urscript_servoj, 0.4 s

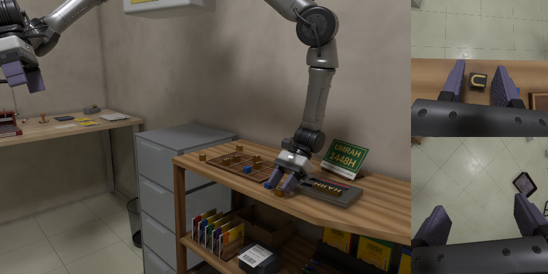R joints 46 21 -59 90 -120 82 -80, 517 -32 1203, 0 35 -94, 72 65 24, 94. L joints -10 56 -83 62 -110 -46 -9, 94 481 895, 65 -27 -71, -39 -92 0, 42. Torso joints 717. Camera 889 738 1260, -81 -53 -26, -55 84 0
servoj([0.7946, 0.3634, -1.0282, 1.5722, -2.0896, 1.4356, -1.3905]) # right
rq_move(0) # right
servoj([-0.1715, 0.9820, -1.4460, 1.0842, -1.9257, -0.8059, -0.1613]) # left
rq_move(141) # left
set_torso([0.717])

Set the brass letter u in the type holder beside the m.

rq_move(254) # left
